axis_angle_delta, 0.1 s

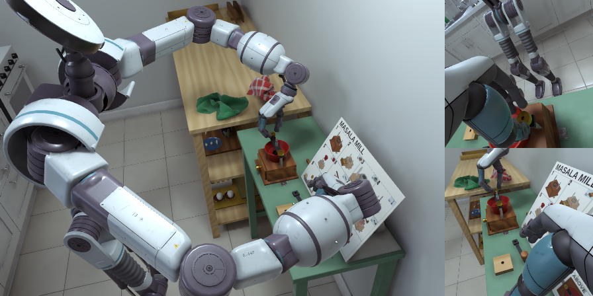R 676 -88 191, -54 19 -82, 34 94 0, 119, tips 21 -14 152, 30 130 154, 6 130 154. L 590 330 164, 2 -3 -100, 86 51 1, 23, tips 22 -36 153, 34 -79 154, 9 -80 154. Base. Camera 516 -917 1111, -8 77 -63, 99 2 -11

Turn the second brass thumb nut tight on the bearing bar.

right position: 0.0 0.0 0.1; thumb: 0.0 0.0 0.0; index: 0.0 0.0 0.0; middle: 0.0 0.0 0.0
left position: -0.1 0.0 0.6; rotation: -0.05 0.03 1.00 29.5; gripper: 2.6; thumb: 0.0 0.1 0.0; index: 0.0 -0.1 0.0; middle: 0.0 -0.1 0.0
base: 0.0 0.0 0.0
